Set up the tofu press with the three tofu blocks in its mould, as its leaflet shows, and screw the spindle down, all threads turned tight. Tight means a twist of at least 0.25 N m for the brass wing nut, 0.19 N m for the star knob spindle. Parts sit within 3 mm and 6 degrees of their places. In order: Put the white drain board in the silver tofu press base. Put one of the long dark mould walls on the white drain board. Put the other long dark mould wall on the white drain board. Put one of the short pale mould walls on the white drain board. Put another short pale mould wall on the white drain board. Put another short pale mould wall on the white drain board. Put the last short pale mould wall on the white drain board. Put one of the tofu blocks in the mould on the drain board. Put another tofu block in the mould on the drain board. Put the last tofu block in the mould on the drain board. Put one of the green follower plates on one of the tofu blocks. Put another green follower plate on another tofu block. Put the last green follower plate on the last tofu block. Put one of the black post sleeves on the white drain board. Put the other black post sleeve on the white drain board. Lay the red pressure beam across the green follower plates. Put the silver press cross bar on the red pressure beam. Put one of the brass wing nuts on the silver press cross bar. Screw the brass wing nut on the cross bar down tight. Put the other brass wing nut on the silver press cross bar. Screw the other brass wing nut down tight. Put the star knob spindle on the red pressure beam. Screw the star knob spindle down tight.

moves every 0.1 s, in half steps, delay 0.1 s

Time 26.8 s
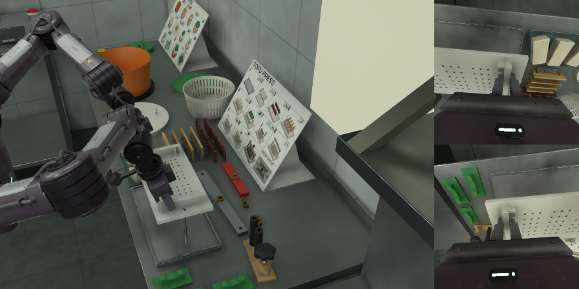C536 R465711477527596510466500594013e436626400 L444711533527596510466500594012e374627576

R498506501 L497504499
R496502502 L496502500
R494500501
R495502498 L495502496
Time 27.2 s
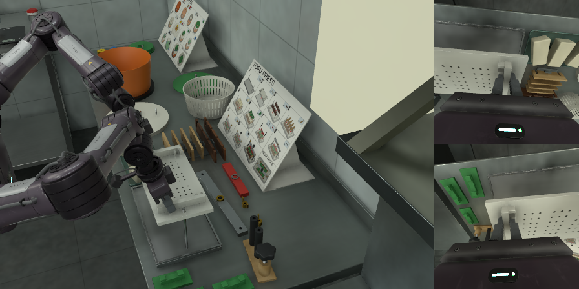C536 R464712477527596510466500594013e437627400 L444712534527596510466500594012e374627576

R496500497 L497500495
R500498496 L499498494
R501498497 L503498496
R501498502 L503498501
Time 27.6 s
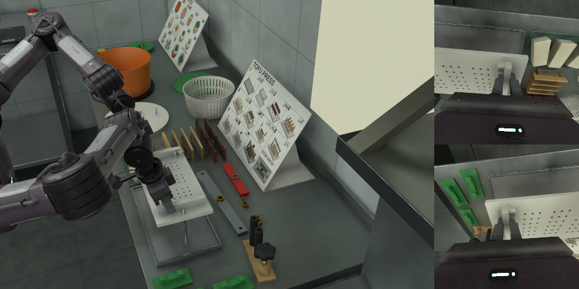C536 R465713477527596510465500594013e437627400 L444713533527596510465500594012e374628576

R500498504 L501498502
R496498505501500497500 L496498502
R495500503 L496500502
R496502500 L497502499
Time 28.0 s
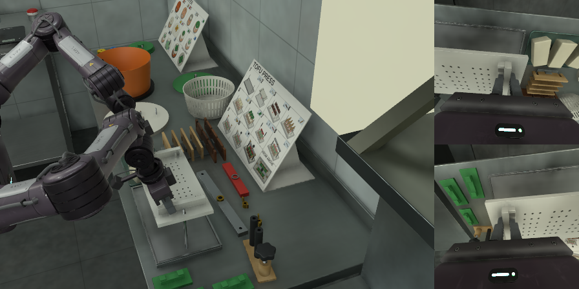C536 R465714477527596510466500594013e437627400 L444714534527596510466500594012e374628576

R499502498 L498502496
R499500498
hold
hold
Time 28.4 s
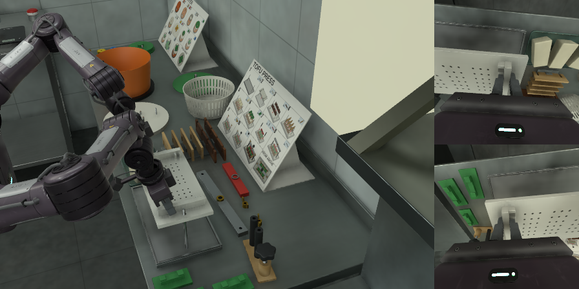C536 R465714477527596510465500594013e437628400 L444715533527596510466500594012e375628576

R497508499 L497508499
R497520499e505506509 L497520499e509506495
R498534501e507510512 L497532499
R498540501 L497540499
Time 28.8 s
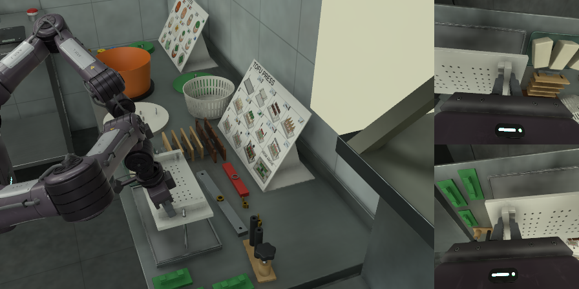C536 R465718477527596510466500594013e438629401 L444718533527596510466500594012e376630576

R497542499 L499544498
R497542499 L499542498
R496542502 L497542499
R497544499e515542506 L497544499
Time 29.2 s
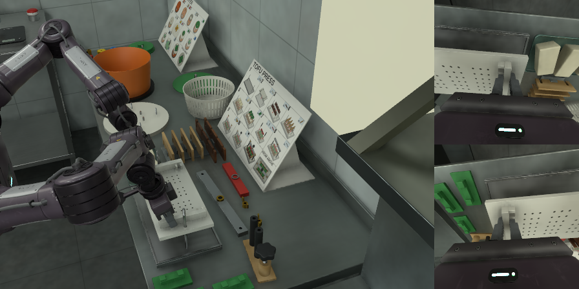C536 R465728477527596510466500594013e440634403 L444728533527596510466500594012e378635576

R497544499 L497544499e514542504
R497542499 L499542498
R498536501e510536506 L497536499
R496530500e509540500 L497530499
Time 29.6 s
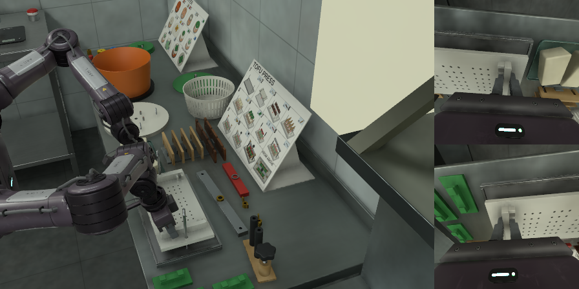C536 R465738477527596510466500594013e443642403 L444739533527596510466500594012e381642577

R497520499e506532503 L498520496
R497512499e505516504 L498512496e504524500
R497508499e503506505 L497508499e500524504
R496504502 L497504499e500520504
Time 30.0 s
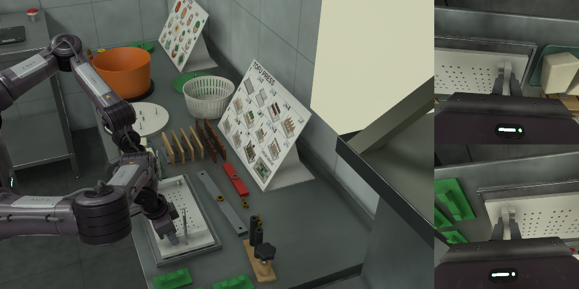C536 R465744477527596510466500594013e443646403 L444744533527596510466500594012e381647577

hold
R497498499
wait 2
R497500499500500500511 L499498498500500500511
hold
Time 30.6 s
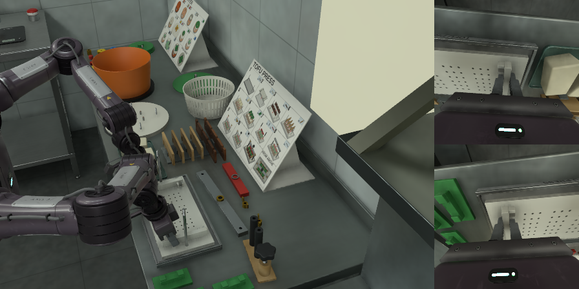C536 R465744477528596510466500594013e444647403 L444744533527596510466500594012e381648578

hold
hold
L496500500
hold
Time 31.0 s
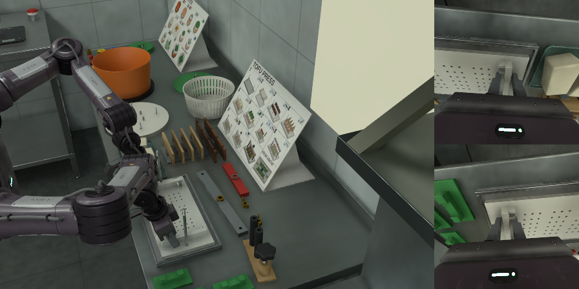C536 R465744477527596510466500594024e444647403 L444744533527596510466500594023e381648578

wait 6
R499500498
hold
hold
R499482498 L500482500
R499464498 L500466500
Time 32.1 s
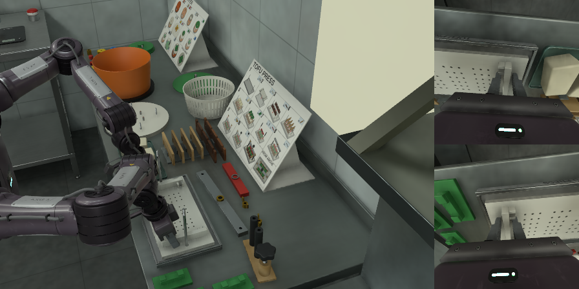C536 R465744477527596510466500594024e443646403 L444744533527596510466500594023e381647578

R498450496497494499500 L496450502
R496444493495482498500 L492442507501506502500
R496446484488462499500e489466483 L485446522505522504500
R496454472482444501500e486466478 L477460542507538510500
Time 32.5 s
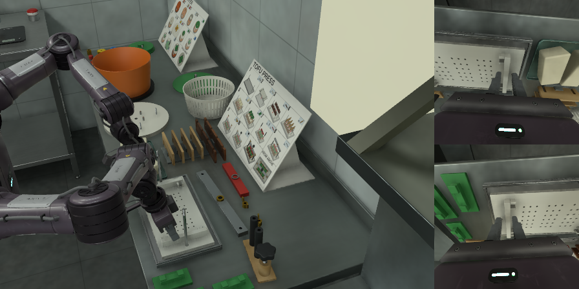C536 R465733476527596510456503590024e441640399 L444733535527596510470499595023e377642580

R496462468479430500500e485472476 L474478564510556515500
R495466466479422500500e484476475 L475492580510568519500
R496464463478416501500e483476473 L486498583510576519500
R495464462478416501500e483478477 L501500577508580519500
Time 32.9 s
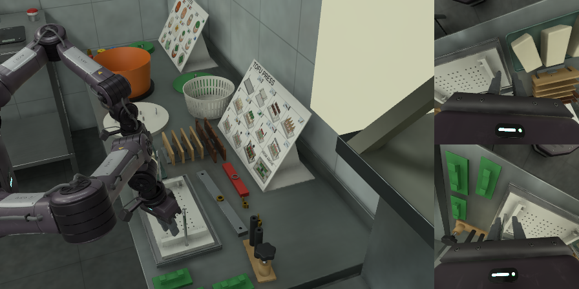C536 R464725469522597508416514552024e437634393 L439729550519598506515491598023e367639586

R496466459480416502500e480476476 L519498574508580519500
R497466461482416501500 L532498571505580518500
R497466461483416502500 L542498566502580517500e546484464
R495466462483414502500 L545500562500576513500
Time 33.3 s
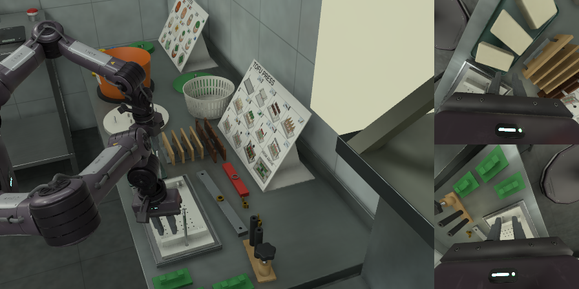C536 R463717460516599506402517488024e432629386 L444729566507600502570494571023e372636582

R495466462486414503500 L542498552500564509500
R493466463486414503500 L530498538499548507500
R493464463488414504500e482482487 L515496519500528504500
R495464462488416504500e482480487 L501498506
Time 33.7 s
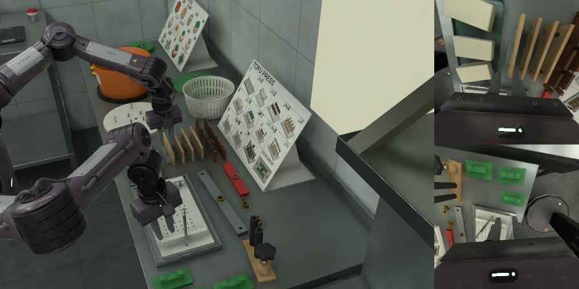C536 R463710452510599504431510429024e428626381 L453729576500600499594500535023e381636574

R495464462491416505500e483484489
R493466463491414505500e479474495
R494466464492414507500e477466499
R497466465494418506500e479472500
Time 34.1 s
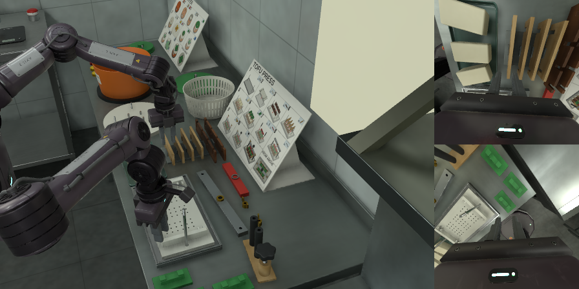C536 R462702443504600502488502401024e422621378 L453729577500600500594500533023e381636574

R497472470496430505500
R495480478497448504500
R496488488499472503500
hold
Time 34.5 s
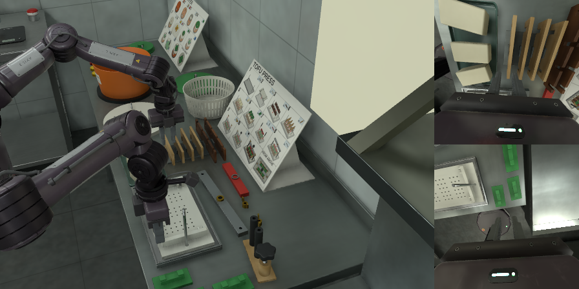C536 R462697438500600500534500406024e419619376 L453729577500600500594500533023e381636574

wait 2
R497498499
hold
L496500500
hold
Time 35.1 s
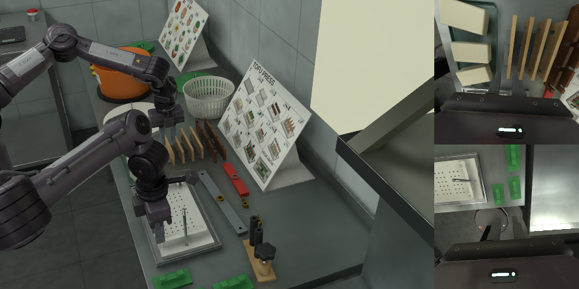C536 R462697437500600500535501406024e419619376 L453729577500600500594500533023e381636574

hold
hold
B502500500
B508502500
B517504500
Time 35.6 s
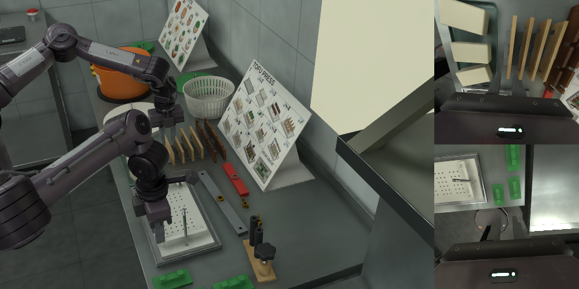C536 R462696438500600501535501406024e420619377 L453729577500600500594500533023e382636575

B525506500
B533507500
B538508500
B542509500
